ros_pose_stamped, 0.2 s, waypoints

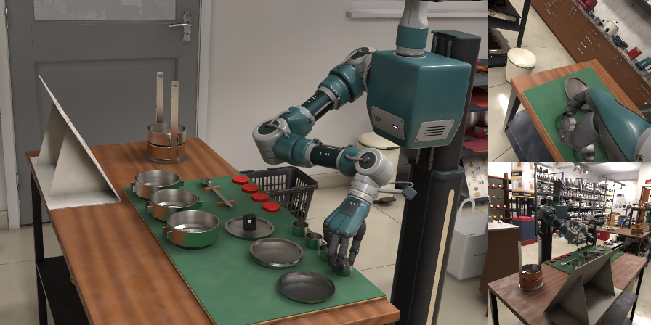R 350 247 42, 1 1 -100, 91 42 1, 35, tips 15 21 124, 24 71 125, 6 73 125, -9 40 60, -21 40 55. Base. Camera 1129 1318 737, -41 -85 -34, -91 41 5
pose: {position: {x: 0.3498, y: 0.2466, z: 0.0417}, orientation: {x: 0.538, y: 0.843, z: 0.007, w: 0.003}}
gripper: {position: 0.0355}
thumb: {thumb_x: 0.0152, thumb_y: 0.0215, thumb_z: 0.1245}
index: {index_x: 0.0239, index_y: 0.0711, index_z: 0.1254}
middle: {middle_x: 0.0063, middle_y: 0.0728, middle_z: 0.1253}
ring: {ring_x: -0.0095, ring_y: 0.0403, ring_z: 0.0602}
little: {little_x: -0.0211, little_y: 0.0398, little_z: 0.0547}
base: {forward: 0.0000, left: 0.0000, turn_left: 0.000}

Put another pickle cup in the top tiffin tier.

pose: {position: {x: 0.3500, y: 0.2470, z: 0.0425}, orientation: {x: 0.538, y: 0.843, z: 0.006, w: 0.003}}
gripper: {position: 0.0199}
thumb: {thumb_x: 0.0153, thumb_y: 0.0314, thumb_z: 0.1230}
index: {index_x: 0.0231, index_y: 0.0670, index_z: 0.1245}
middle: {middle_x: 0.0062, middle_y: 0.0661, middle_z: 0.1234}
ring: {ring_x: -0.0095, ring_y: 0.0408, ring_z: 0.0576}
little: {little_x: -0.0209, little_y: 0.0401, little_z: 0.0536}
base: {forward: 0.0000, left: -0.0001, turn_left: 0.000}
